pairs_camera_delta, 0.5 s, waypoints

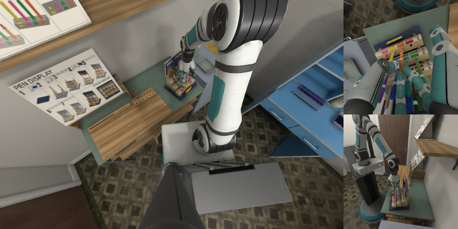R 99 -276 821, 5 35 94, -86 -46 21, 5, tips 0 -11 146, 89 -29 146, 7 8 146, -6 8 146, -88 -29 145. Base. Camera 1706, 0 -36 -93

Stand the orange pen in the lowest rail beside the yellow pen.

position x=+0 y=+0 z=+0 grip=+4 thumb thumb_x=+0 thumb_y=-2 thumb_z=+0 index index_x=+0 index_y=+0 index_z=+0 middle middle_x=+1 middle_y=+1 middle_z=+0 ring ring_x=-1 ring_y=+2 ring_z=+0 little little_x=-1 little_y=+0 little_z=+0 | base forward=+0 left=+0 turn_left=+0.0
